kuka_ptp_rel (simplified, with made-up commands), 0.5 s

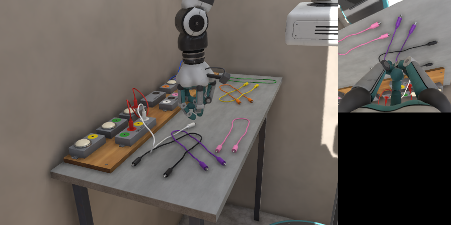R joints -43 40 119 2 24 25, 372 296 123, -4 -2 -100, 96 28 -5, 21, tips 0 20 116, -5 5 130, 8 12 147, 15 -15 89, -14 -4 147. Torso joints 884. Base. Camera 78 1074 473, 41 -83 -38, -91 -42 -5

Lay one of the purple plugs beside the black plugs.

PTP_REL {A1 11.98, A2 5.31, A3 -0.27, A4 38.42, A5 6.90, A6 -29.10}
GRIP(24.4)
SET_thumb({thumb_x 0.0, thumb_y 0.0, thumb_z -1.0})
